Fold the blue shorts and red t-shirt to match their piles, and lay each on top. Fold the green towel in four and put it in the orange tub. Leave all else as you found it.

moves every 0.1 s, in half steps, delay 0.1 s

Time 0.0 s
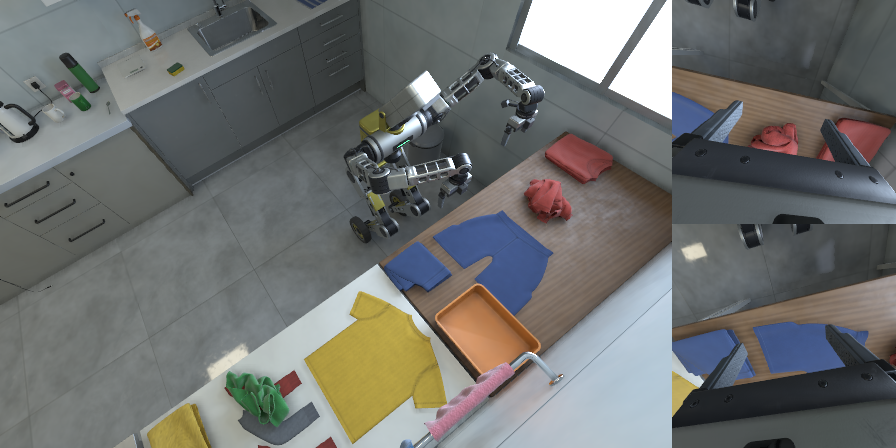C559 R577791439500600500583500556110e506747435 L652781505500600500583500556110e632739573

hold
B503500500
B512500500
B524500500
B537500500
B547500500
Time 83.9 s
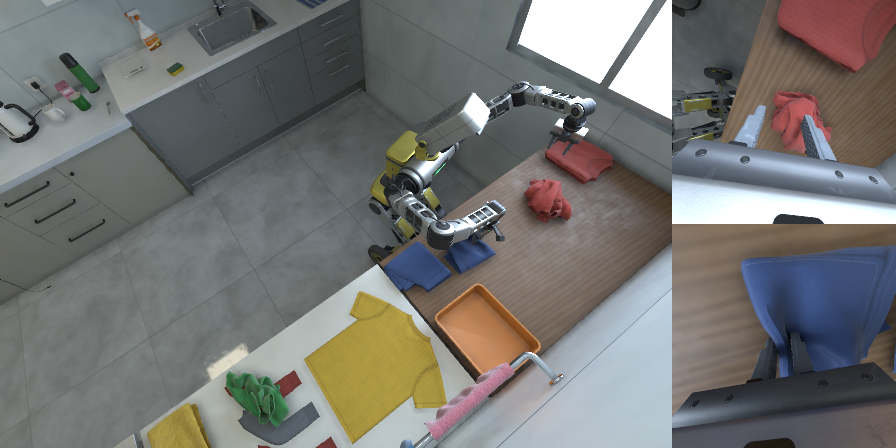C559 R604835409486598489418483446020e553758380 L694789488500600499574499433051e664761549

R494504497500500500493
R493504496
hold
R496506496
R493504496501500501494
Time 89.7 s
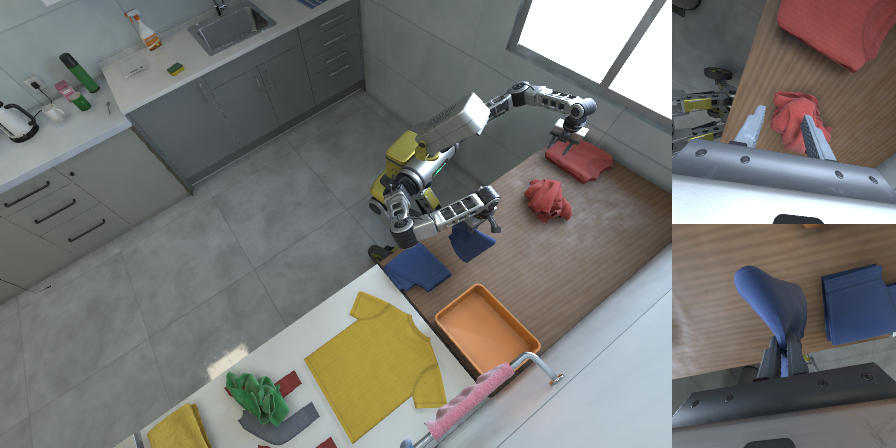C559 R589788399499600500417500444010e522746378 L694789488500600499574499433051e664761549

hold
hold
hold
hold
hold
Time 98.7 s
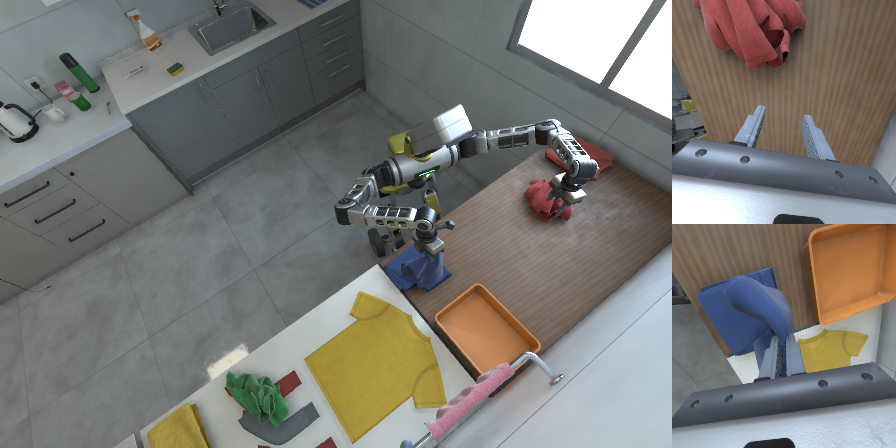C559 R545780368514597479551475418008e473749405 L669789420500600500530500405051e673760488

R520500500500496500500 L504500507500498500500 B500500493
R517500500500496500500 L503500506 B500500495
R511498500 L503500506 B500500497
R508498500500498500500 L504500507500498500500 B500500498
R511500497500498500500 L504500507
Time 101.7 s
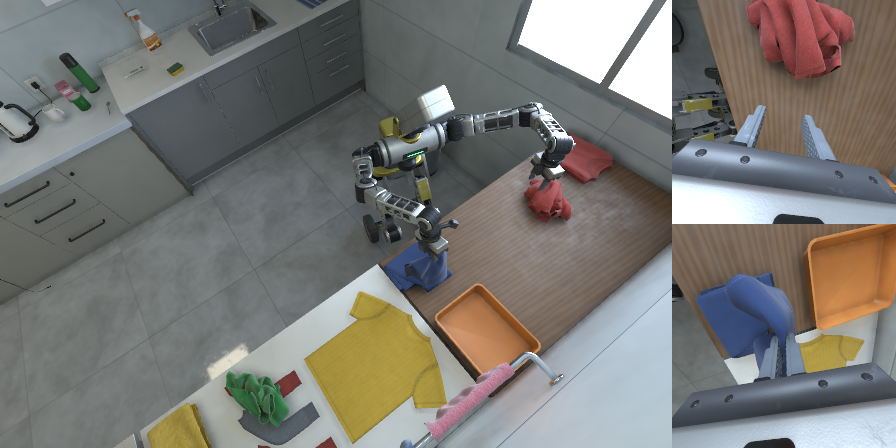C559 R548780368514597479554474420008e492750428 L661789448499600500530500405051e665761515

R500500500
hold
hold
hold
hold
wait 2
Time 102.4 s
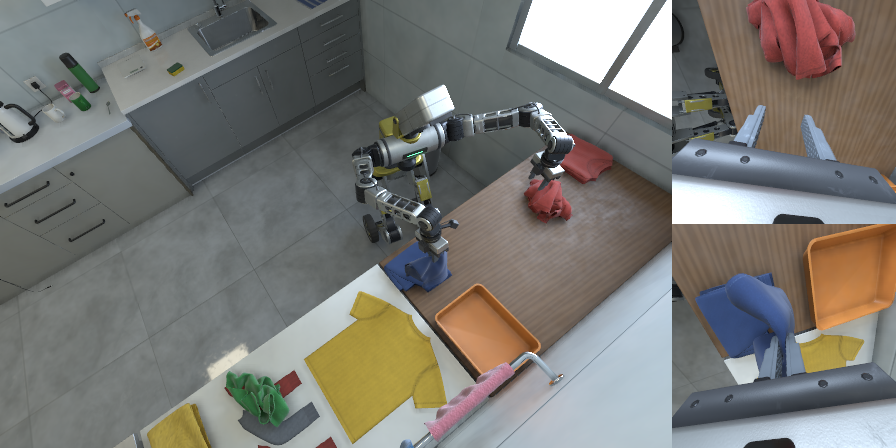C559 R548780368514597479554474420008e492751428 L661789448499600500530500405051e665761515

hold
hold
hold
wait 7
R501502499496500499500
R503506497493500496500
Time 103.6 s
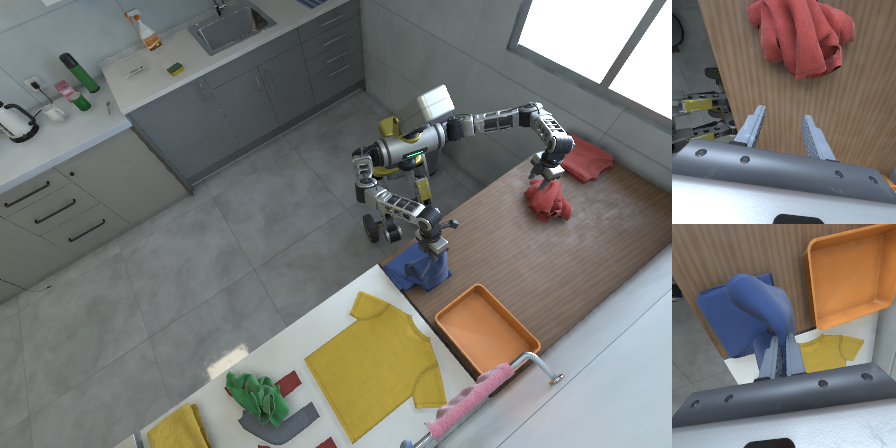C559 R548780368514597479554474420008e492751428 L661789448499600500530500405051e665761515

R501508496490500493500
R503510497487500490500
R503512497486498492500
R503512497486498492500
R503512497489500492500
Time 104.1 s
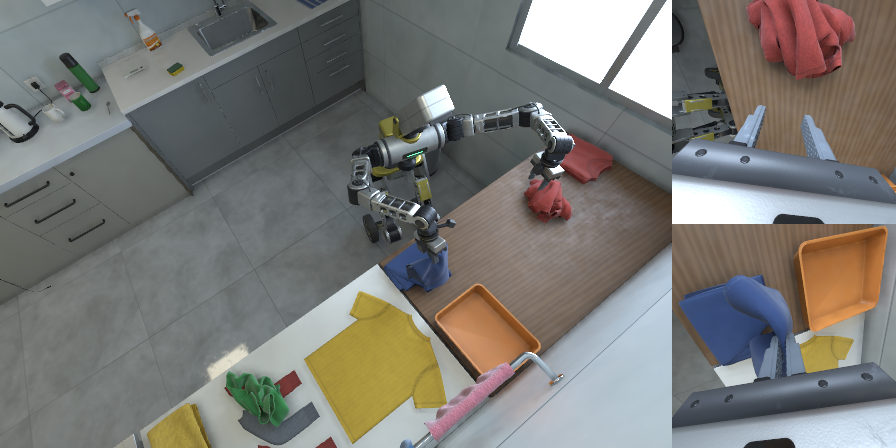C559 R549783367520593469552463423008e484752428 L661789448499600500530500405051e665761515

R501512499489500492500
R500512500490500493500
R497512503490500493500
R496512507492500494500
R493512510492500494500
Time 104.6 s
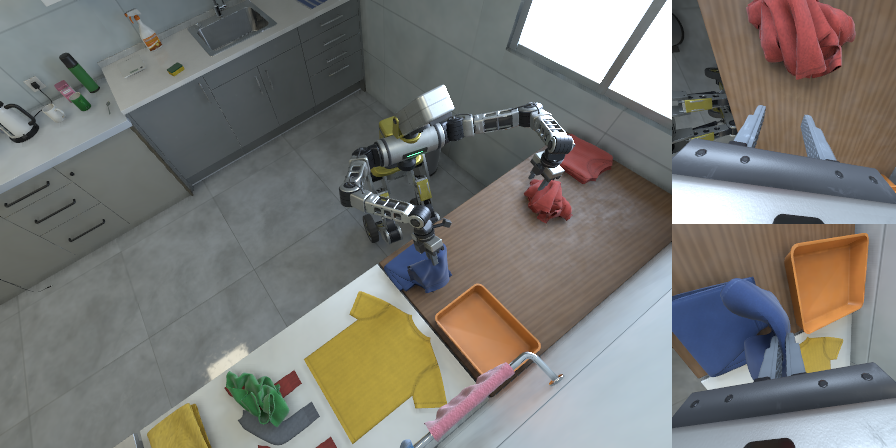C559 R549786367527588460549452427008e476754428 L661789448499600500530500405051e665761515

R492512514493500496500
R489514517494498494500
R487514521494498494500
R486516523493500496500
R484516521493500496500
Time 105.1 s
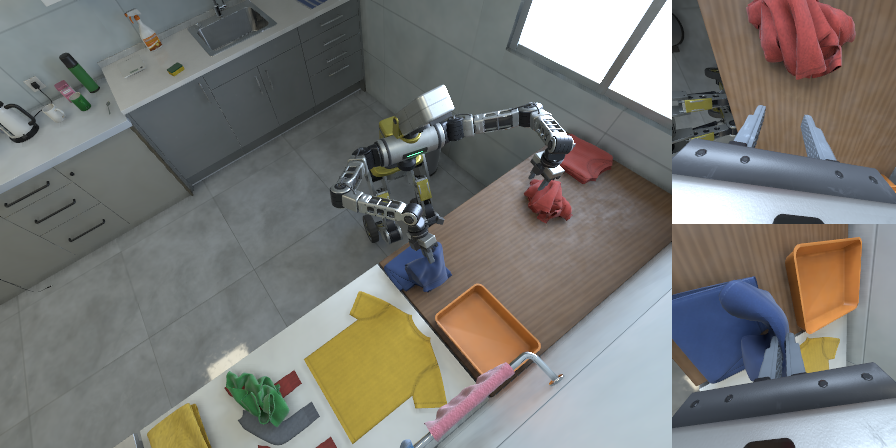C559 R546790371531583455547445431008e466757429 L661789448499600500530500405051e665761515

R486516520493500496500
R486516520494500497500
R489516520496500496500
R487520518494500494500
R487522518493500496500
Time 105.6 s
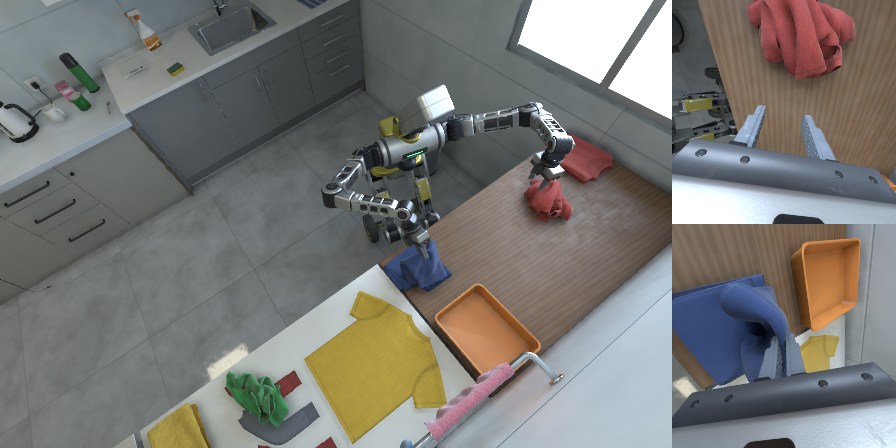C559 R543795376534579450544439434008e458759432 L661789448499600500530500405051e665761515

R487524518493500496500
R489526520493500496500
R486526520493500496500
R487522518494500494500e476510513
R492518514496500496500
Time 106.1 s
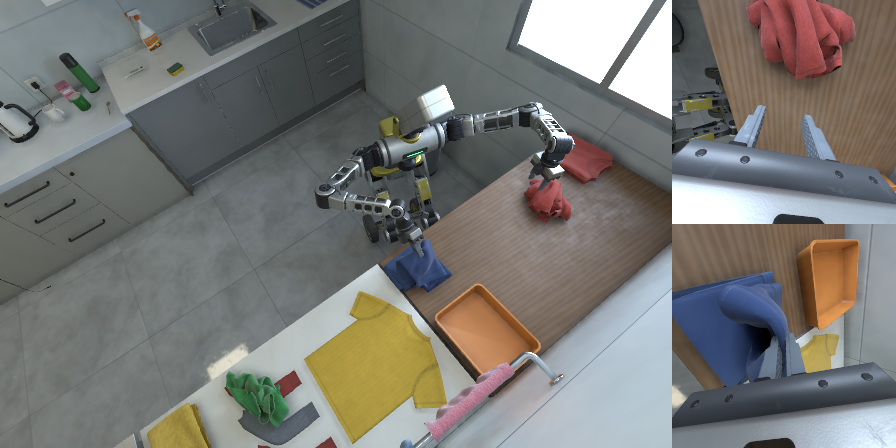C559 R539801381537575445542434438008e450763435 L661789448499600500530500405051e665761515

R494514511
R496508507499500499500
hold
hold
hold
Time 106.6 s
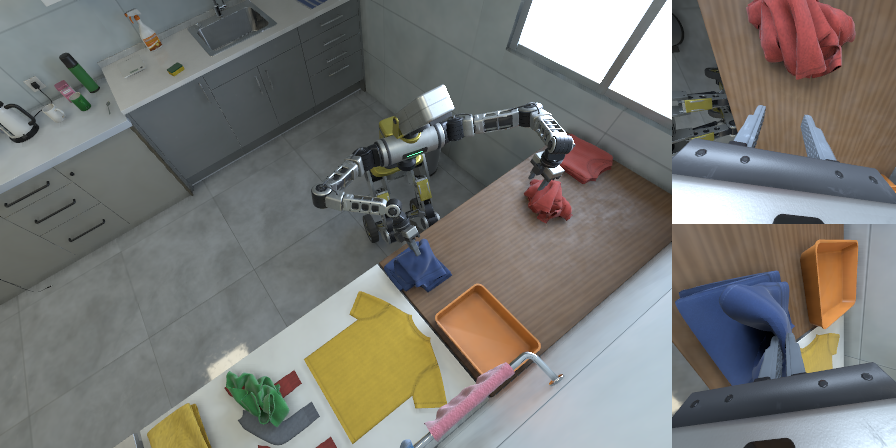C559 R538804384539572443540431440008e447765437 L661789448499600500530500405051e665761515

hold
R499504501497500500500
R496510507
R494514511499500499500
R496514513497500497500
R494516514496500499500
